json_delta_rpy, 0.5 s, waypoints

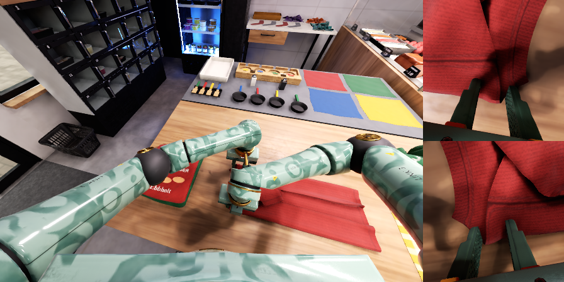R 277 -79 817, 0 0 -100, -25 -97 0, 30. L 435 -115 816, -1 -1 -100, 23 97 -1, 31. Base. Head 0 52. Camera 147 0 1352, 62 0 -78, 0 -100 0

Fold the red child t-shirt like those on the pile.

{"right": {"position": {"x": -0.1, "y": -4.2, "z": -2.3}, "rotation": {"roll": 0.2, "pitch": -0.3, "yaw": 0.0}, "grip": 0.11}, "left": {"position": {"x": -0.6, "y": -3.0, "z": -2.6}, "rotation": {"roll": 0.3, "pitch": -0.1, "yaw": 0.0}, "grip": 0.11}, "base": {"forward": 0.0, "left": 0.2, "turn_left": 0.0}, "head": {"pan": 0.1, "tilt": 0.0}}
